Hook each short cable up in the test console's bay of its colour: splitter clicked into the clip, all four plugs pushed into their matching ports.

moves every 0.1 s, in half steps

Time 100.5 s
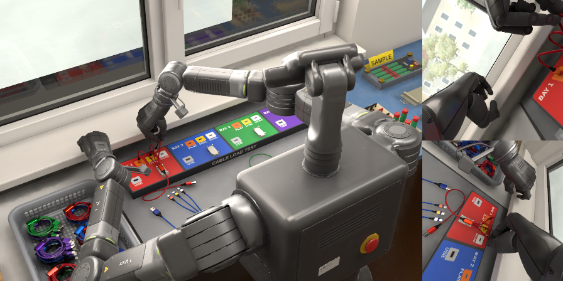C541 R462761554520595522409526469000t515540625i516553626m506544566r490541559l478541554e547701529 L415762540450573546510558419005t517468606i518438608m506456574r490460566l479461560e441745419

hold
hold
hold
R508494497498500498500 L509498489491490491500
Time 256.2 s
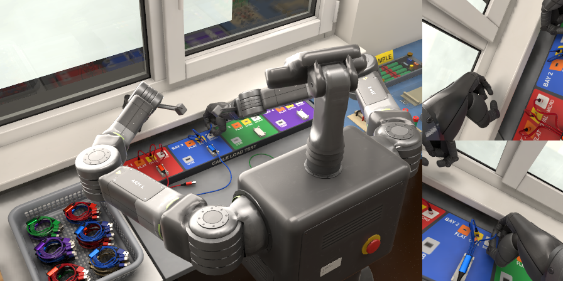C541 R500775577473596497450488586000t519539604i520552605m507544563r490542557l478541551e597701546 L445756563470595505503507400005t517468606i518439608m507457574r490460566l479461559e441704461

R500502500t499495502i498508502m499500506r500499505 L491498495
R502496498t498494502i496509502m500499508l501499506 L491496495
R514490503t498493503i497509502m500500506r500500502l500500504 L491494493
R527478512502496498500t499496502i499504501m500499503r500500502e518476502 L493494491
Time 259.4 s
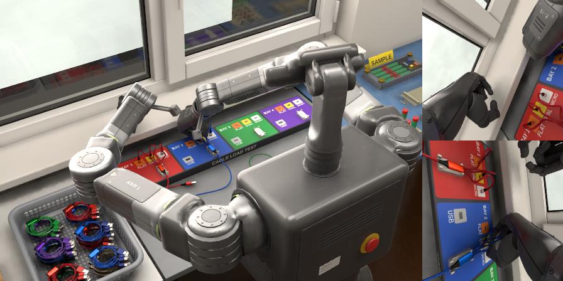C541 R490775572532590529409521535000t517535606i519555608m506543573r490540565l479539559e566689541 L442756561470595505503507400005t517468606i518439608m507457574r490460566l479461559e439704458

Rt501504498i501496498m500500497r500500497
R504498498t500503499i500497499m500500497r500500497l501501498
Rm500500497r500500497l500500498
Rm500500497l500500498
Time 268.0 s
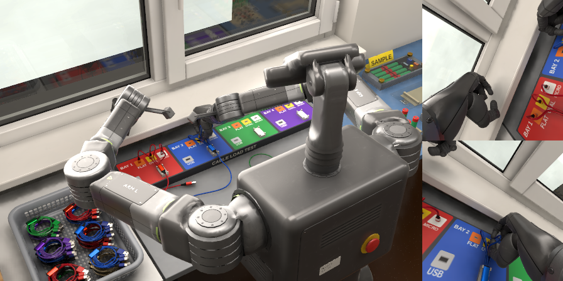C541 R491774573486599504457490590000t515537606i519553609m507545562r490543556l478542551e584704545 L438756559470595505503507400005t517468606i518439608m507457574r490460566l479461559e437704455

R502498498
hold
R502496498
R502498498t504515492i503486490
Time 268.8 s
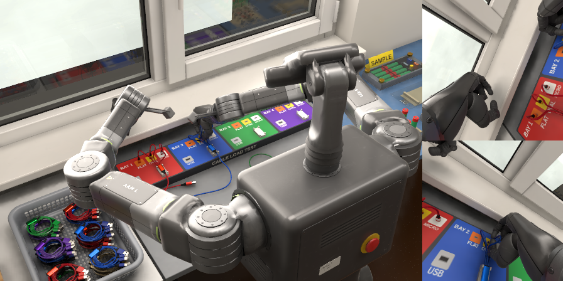C541 R491774573486599504457490590000t515537606i519553609m507545562r490543556l478542551e585704545 L438756559470595505503507400005t517468606i518439608m507457574r490460566l479461559e436704455

R502504500t503511495i502490494
Rt503512494i500489493
Rt503513493i500487491
R502504498t504515492i503486490
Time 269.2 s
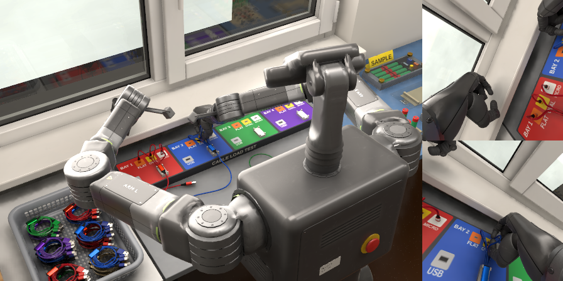C541 R491774573486599504457490590000t515538606i519553609m507545562r490543556l478542551e584704545 L438756559470595505503507400005t517468606i518439608m507457574r490460566l479461559e437704455

Rt504516491i503484489
hold
hold
R502502498
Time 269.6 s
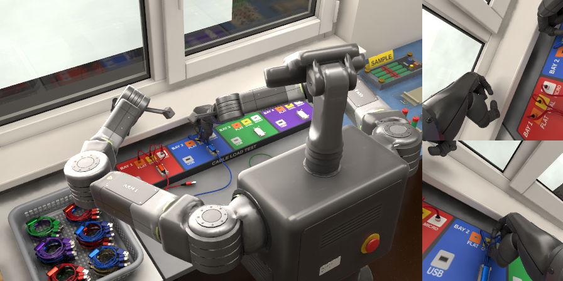C541 R491774573486599504457490590000t516538606i519553609m507545562r490543556l478542551e584704545 L438756559470595505503507400005t517468606i518439608m507457574r490460566l479461559e437704455

R502500498
R502498500
R500496500
hold
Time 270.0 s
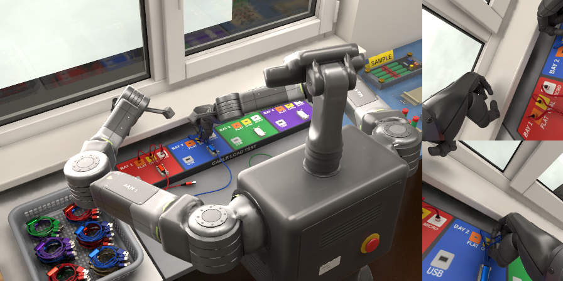C541 R491774573486599504457490590000t516538606i519553609m507545562r490543556l478542551e585704545 L438756559470595505503506400005t517468606i518439608m507457574r490460566l479461559e437704455

Rt503513493i502488491
Rt503508496i501492494
hold
hold
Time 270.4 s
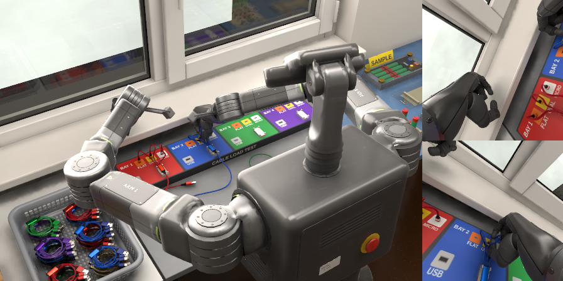C541 R491774573486599504457490590000t516537606i519553609m507545562r490543556l478542551e584704545 L438756559470595505503507400005t517468606i518439608m507457574r490460566l479461559e436704455

R502496498
R502494498
hold
hold
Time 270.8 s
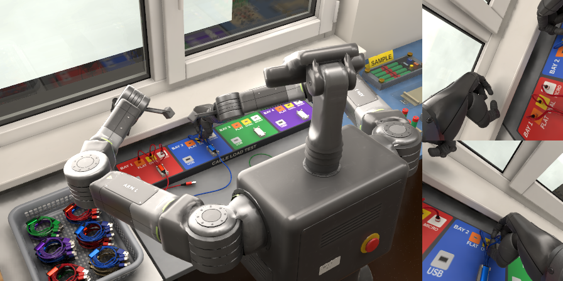C541 R491774573486599504457490590000t516537606i519553609m507545562r490543556l478542551e585704545 L438756559470595505503507400005t517468606i518439608m507457574r490460566l479461559e436704455

hold
R502500498
hold
R502502498
hold
R500502498
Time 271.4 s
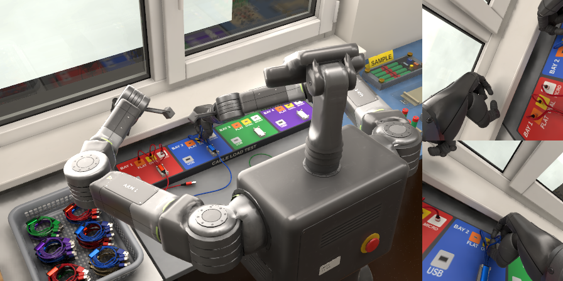C541 R491774573486599504457490590000t516537606i519553609m507545562r490543556l478542551e585704545 L438756559470595505503507400005t517468606i518439608m507457574r490460566l479461559e436704455

hold
Rt503510495i502490494
Rt503512494i502489493
Rt504513493i503487492
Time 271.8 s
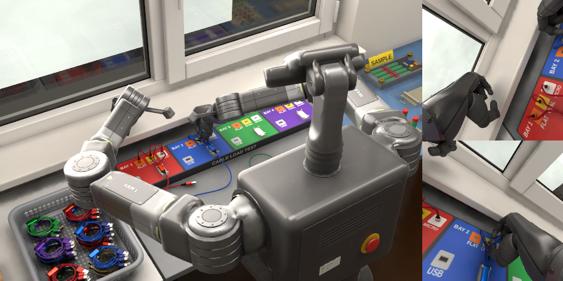C541 R491774573486599504457490590000t516537606i519553609m507545562r490543556l478542551e585704545 L438756559470595505503507400005t517468606i518439608m507457574r490460566l479461559e436704455

Rt504515492i503486491
R502498498t504517491i503484489
R502496498t504517490
R502494498
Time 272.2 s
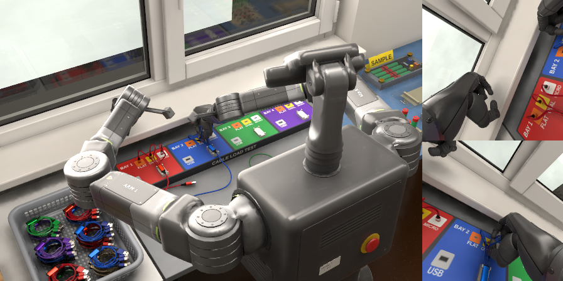C541 R491774573486599504457490590000t516538607i519553609m507545562r490543556l478542551e585704545 L438756559470595505503506400005t517468606i518439608m507457574r490460566l479461559e436704455

Rt504513493i503487492
Rt503508496i502491495
hold
R500498496
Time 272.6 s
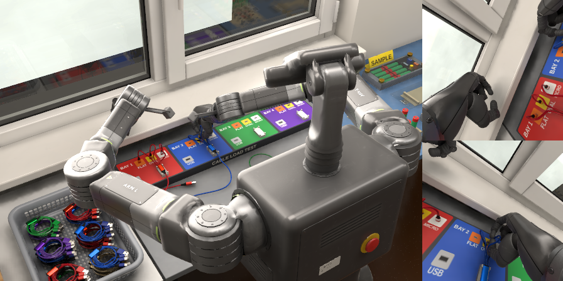C541 R491773573486599504457490590000t517538607i523552609m507545562r490543556l478542551e585704545 L438756559470595505503507400005t517468606i518439608m507457574r490460566l479461559e436704455

R500500498t502509496
R500502498
Rt502510495i497493495
R502502498
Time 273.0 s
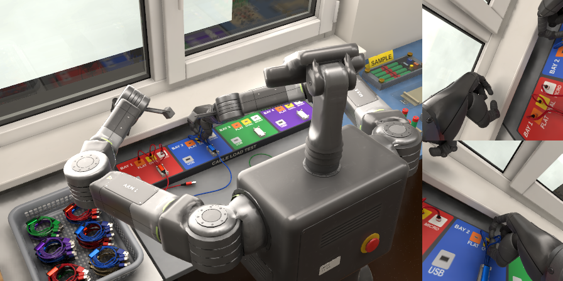C541 R491774572486599504457490590000t517538607i524551609m507545562r490543556l478542551e585704545 L438756559470595505503507400005t517468606i518439608m507457574r490460566l479461559e436704455

R502504498i497492494
Rt502511494i497491494
Rt503512493i499489492
Rt503514492i501486490
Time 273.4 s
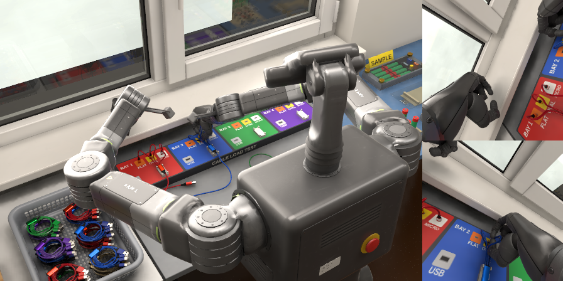C541 R491774572486599504457490590000t515538607i520553609m507545562r490543556l478542551e585704545 L438756559470595505503507400005t517468606i518439608m507457574r490460566l479461559e436704455

Rt504515491i502485489
Rt505517490i504484488
hold
R504498500
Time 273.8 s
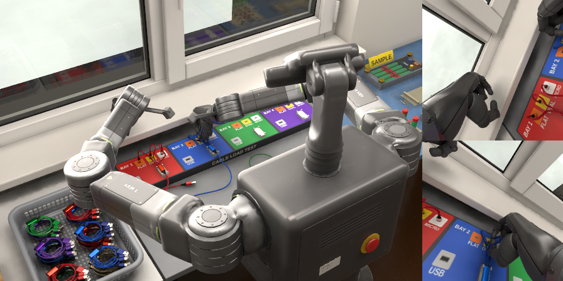C541 R491774572486599504457490590000t515538607i519553609m507545562r490543556l478542551e585704545 L438756559470595505503507400005t517468606i518439608m507457574r490460566l479461559e436704455

R504494500
hold
R504494500
R502496500
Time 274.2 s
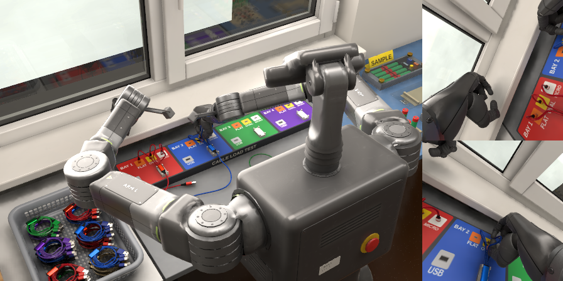C541 R492774573486599504457490590000t515538607i519553609m507545562r490543556l478542551e585704545 L438756559470595505503506400005t517468606i518439608m507457574r490460566l479461559e436704455

R502500498
hold
R502502498
hold
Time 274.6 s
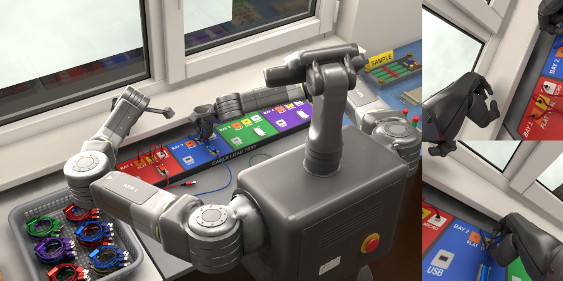C541 R492774573486599504457490590000t515538607i519553609m507545562r490543556l478542551e585704545 L438756559470595505503507400005t517468606i518439608m507457574r490460566l479461559e436704455

R502504498
hold
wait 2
R502498498
R502494498e496492500
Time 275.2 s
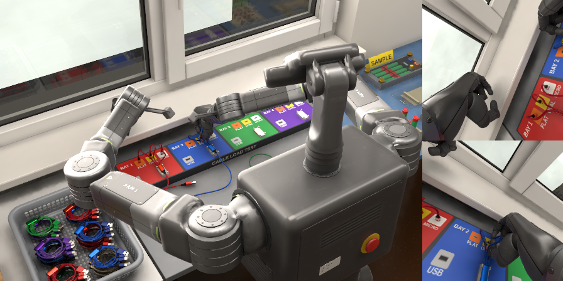C541 R492774573486599504457490590000t515538607i519553609m507545562r490543556l478542551e585704545 L438756559470595505503507400005t517468606i518439608m507457574r490460566l479461559e436704455

R500494498
hold
hold
hold
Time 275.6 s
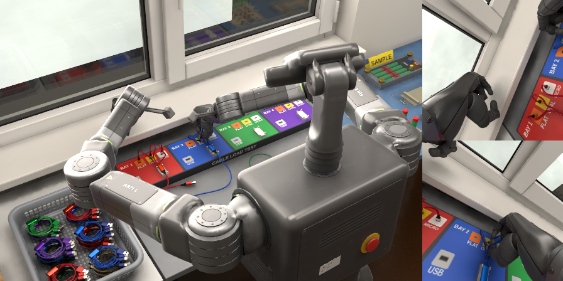C541 R492773573486599504457490590000t515538607i519553609m507545562r490543556l478542551e585703545 L438756559470595505503507400005t517468606i518439608m507457574r490460566l479461559e437704455

Rt504515491i503485489
R500496498t504511495i503489493
R498498498t503509496i502491494
hold
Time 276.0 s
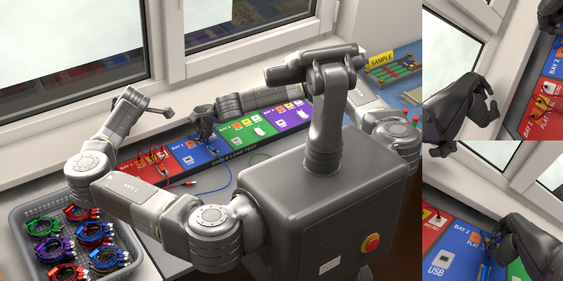C541 R491773573486599504457490590000t515538607i519553609m507545562r490543556l478542551e584703545 L438756559470595505503507400005t517468606i518439608m507457574r490460566l479461559e437704455

R500500500
R502500500
R502502498
hold
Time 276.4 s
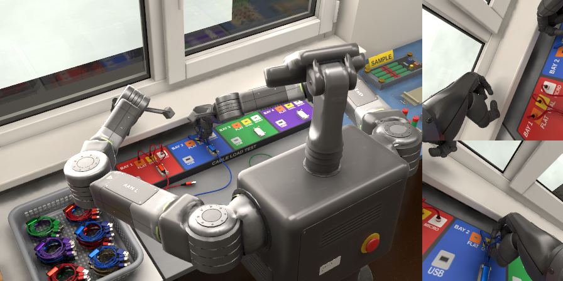C541 R491774573486599504457490590000t515538607i519553609m507545562r490543556l478542551e584703545 L438756559470595505503507400005t517468606i518439608m507457574r490460566l479461559e437704455

Rt503509495
Rt504511494i502489492
Rt503513493i502488491
Rt504514492i503486490
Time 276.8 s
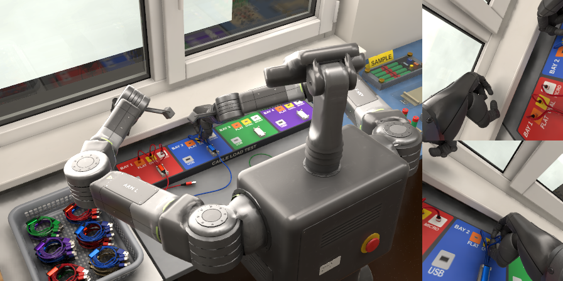C541 R491774573486599504457490590000t515538607i519553609m507545562r490543556l478542551e584704545 L438756559470595505503507400005t517468606i518439608m507457574r490460566l479461559e437704455

Rt504516491i503485489
R502502500t505522485i505479483m500500501
R504504500t506526481i506476479
hold
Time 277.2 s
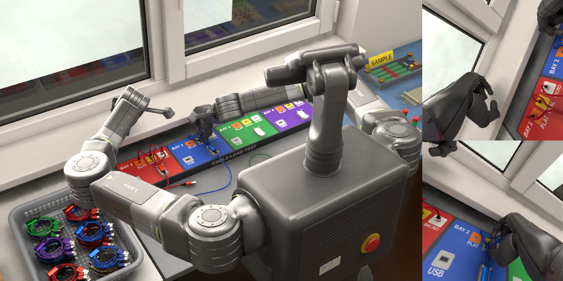C541 R491774573486599504457490590000t515538607i519553609m507545563r490543556l478542551e584704545 L438756559470595505503507400005t517468606i518439608m507457574r490460566l479461559e437704455

R502506498
R502508498m500500499
R504510498
R506512497
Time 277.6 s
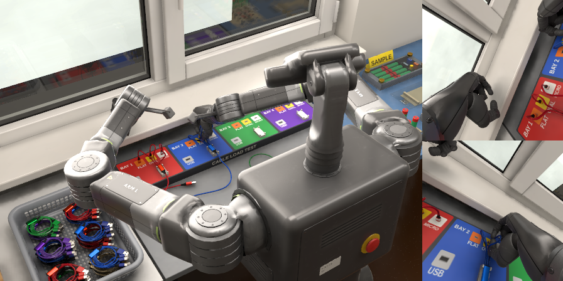C541 R491774573486599505457490590000t515538606i519553609m507545563r490543556l478542551e584704545 L438756559470595505503507400005t517468606i518439608m507457574r490460566l479461559e437704455

R504514498
R504516498
R506518497
R506520497
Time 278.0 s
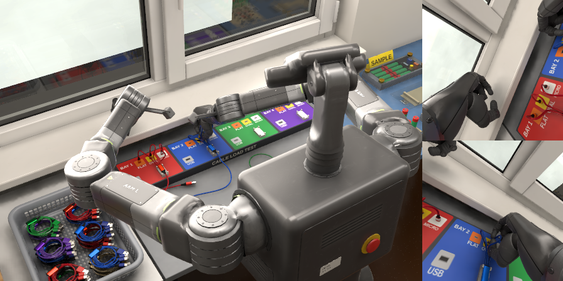C541 R491774573485599505457489590000t515538606i519554609m507545562r490543556l478542551e585704545 L438756559470595505503507400005t517468606i518439608m507457574r490460566l479461559e437704455

hold
hold
R506520497t507528479i507474476
Rt507529477i507472474
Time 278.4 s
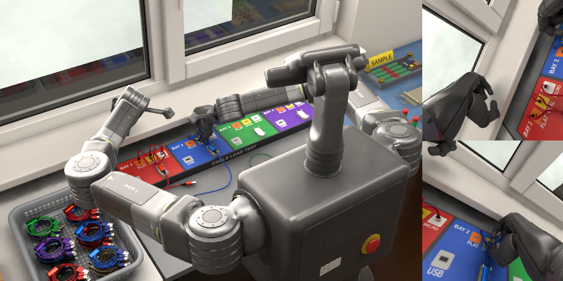C541 R491774573485599505457489590000t515538606i519554609m507545562r490543556l478542551e584704545 L438756559470595505503507400005t517468606i518439608m507457574r490460566l479461559e437704455

R506522495t507529476i507472473
R505524493
Rt508528478
R506522495
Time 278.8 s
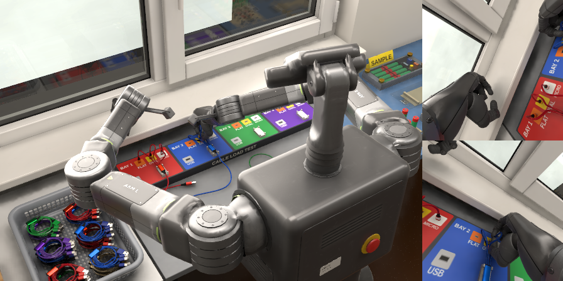C541 R491775573485599505457489590000t515542603i519557609m507545562r490543556l478542551e584705544 L438756559470595505503507400005t517468606i518439608m507457574r490460566l479461559e437704456

R508520497t507525481
R510520497
R508520497
R508522495
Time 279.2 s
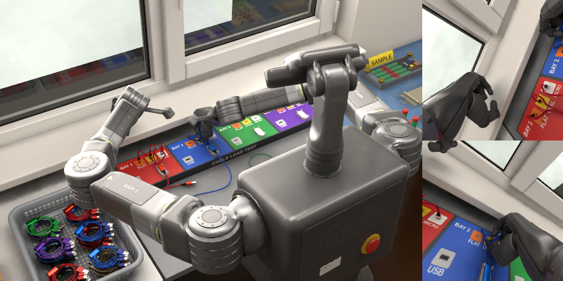C541 R492776573485599505457489590000t516543602i519558610m507545562r490543556l478542551e585705544 L438756559470595505503507400005t517468606i518439608m507457574r490460566l479461559e437704455

hold
R506520497
Rt507523485i508467472
hold
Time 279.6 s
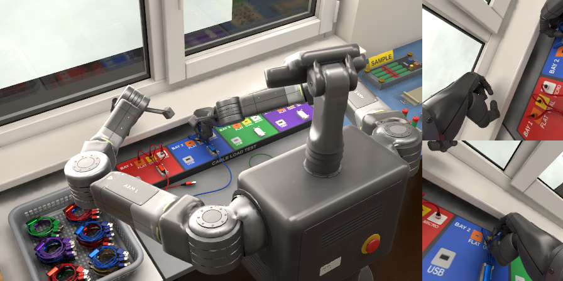C541 R492776573485599505457489590000t516544601i518558610m507545562r490543556l478542551e584706544 L438756559470595505503507400005t517468606i518439608m507457574r490460566l479461559e437704455

hold
R506516497t506521486i508468473
R504512498t506521487i508468474
R504510498t505520488i507469475
R504508498i507470476
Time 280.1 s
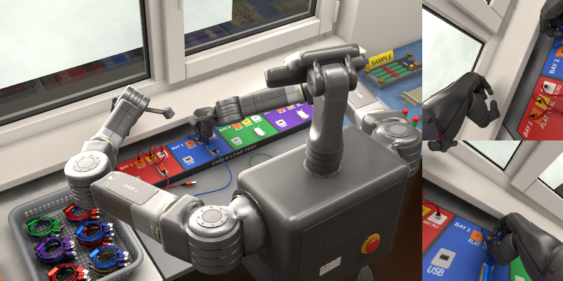C541 R492776573486599505457489590000t516544601i518558610m507545562r490543556l478542551e584705544 L438756559470595505503507400005t517468606i518439608m507457574r490460566l479461559e437704456

R504506498t506520488
R502504500
hold
hold
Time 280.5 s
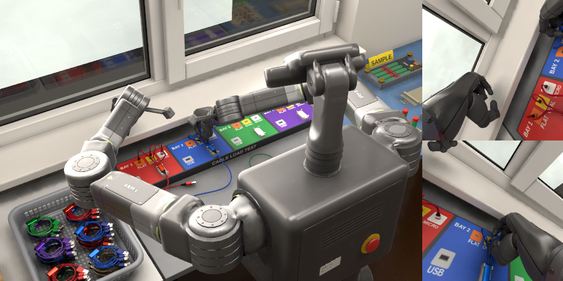C541 R492776573486599505457490590000t516543602i518558610m507545562r490543556l478542551e584705544 L438756559470595505503507400005t517468606i518439608m507457574r490460566l479461559e437704455

hold
R504506496506500503500t506520488i507471477
R503506494514502505500
R503506494519504508500e504516498
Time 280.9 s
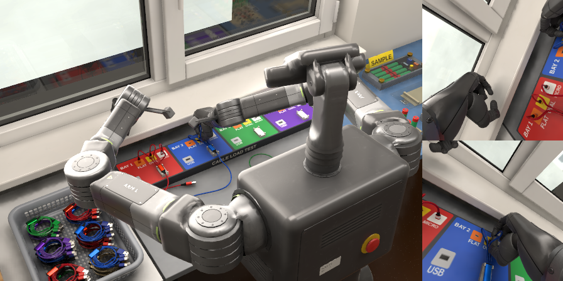C541 R492776572484598510458485590000t516543602i518558610m507545562r490543556l478542551e585706544 L438756559470595505503507400005t517468606i518439608m507457574r490460566l479461559e437704455

R503506494517504510500
R505506493515504511500
R503506494513504509500
R504508496509502505500
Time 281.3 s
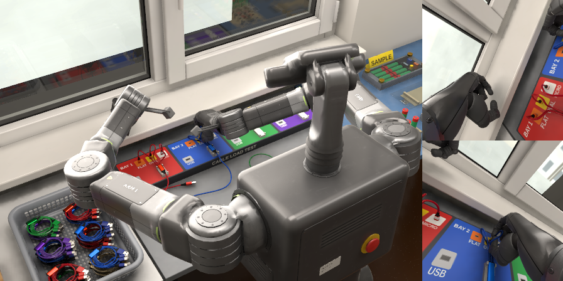C541 R492776572478595521462472588000t516543602i518558610m507545562r490543556l478542551e586709544 L438756559470595505503507400005t517468606i518439608m507457574r490460566l479461559e437704455

hold
hold
hold
R504510496504506502500
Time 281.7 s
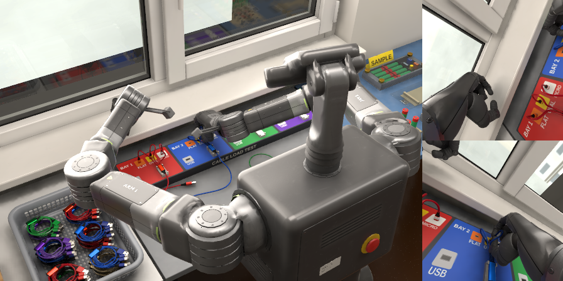C541 R492776572477595523463470588000t515543602i518558610m507545562r490543556l478542551e586710544 L438756559470595505503507400005t517468606i518439608m507457574r490460566l479461559e437704455

R503510494508510503500t507522485i508468473
R503512494506498499500t507523484i508468472
R504512496504486496500i508467471e506496503
R506512497500496502500e504502500
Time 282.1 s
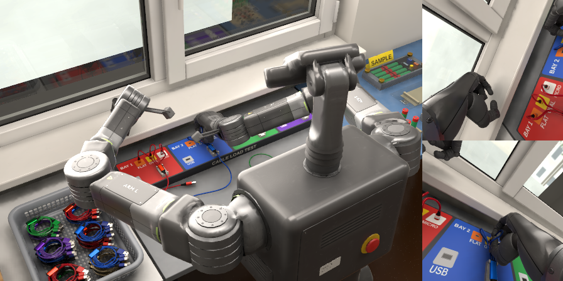C541 R492776572476593527462466586000t516544602i518559610m507545562r490543556l478542551e586711544 L438756559470595505503507400005t517468606i518439608m507457574r490460566l479461559e437704455

R506514497499510508500
R504514498496504502500
R504516498497490492500
R504516498498494496500
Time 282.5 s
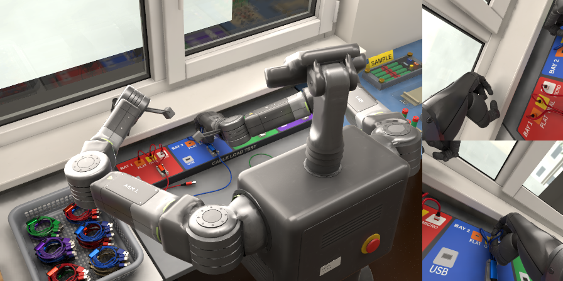C541 R492776572475593526462466586000t516545601i518559610m507545562r490543556l478542551e587711544 L438756559470595505503507400005t517468606i518439608m507457574r490460566l479461559e437704455

R506518497500506504500
R506520495500508502500
R506520495498500496500
hold
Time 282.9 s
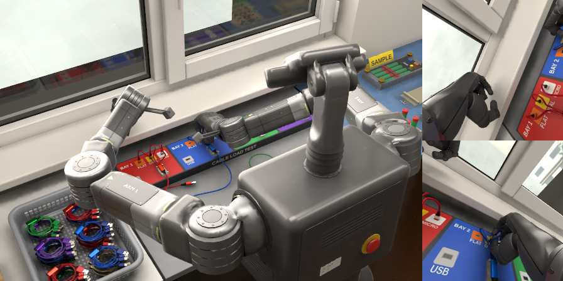C541 R492776572475593527464465587000t516545601i518560610m507545562r490543556l478542551e587712543 L438756559470595505503507400005t517468606i518439608m507457574r490460566l479461559e437704455

hold
R504518498
Rt507522485i509465470
R504520498t507522484i509465469
